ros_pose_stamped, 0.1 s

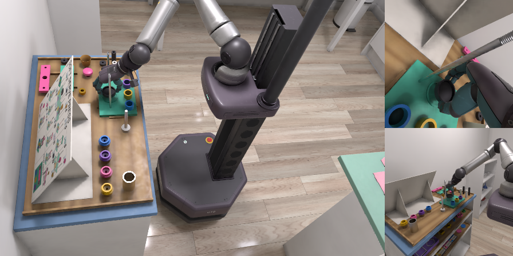R 523 -57 70, 0 -14 -99, 100 0 0, 49, tips 15 16 124, 24 80 125, 6 80 125, -10 43 56, -22 41 51. Base. Camera 546 880 1116, -25 -55 -79, -97 19 17
pose: {position: {x: 0.5232, y: -0.0572, z: 0.0701}, orientation: {x: 0.704, y: 0.707, z: -0.051, w: 0.049}}
gripper: {position: 0.0493}
thumb: {thumb_x: 0.0154, thumb_y: 0.0156, thumb_z: 0.1241}
index: {index_x: 0.0238, index_y: 0.0797, index_z: 0.1252}
middle: {middle_x: 0.0064, middle_y: 0.0801, middle_z: 0.1252}
ring: {ring_x: -0.0099, ring_y: 0.0432, ring_z: 0.0556}
little: {little_x: -0.0217, little_y: 0.0415, little_z: 0.0509}
base: {forward: 0.0000, left: 0.0000, turn_left: 0.000}

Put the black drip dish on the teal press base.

pose: {position: {x: 0.5232, y: -0.0570, z: 0.0575}, orientation: {x: 0.704, y: 0.706, z: -0.051, w: 0.050}}
gripper: {position: 0.0347}
thumb: {thumb_x: 0.0164, thumb_y: 0.0331, thumb_z: 0.1212}
index: {index_x: 0.0229, index_y: 0.0715, index_z: 0.1244}
middle: {middle_x: 0.0063, middle_y: 0.0702, middle_z: 0.1232}
ring: {ring_x: -0.0102, ring_y: 0.0426, ring_z: 0.0556}
little: {little_x: -0.0213, little_y: 0.0414, little_z: 0.0509}
base: {forward: -0.0001, left: 0.0000, turn_left: 0.000}
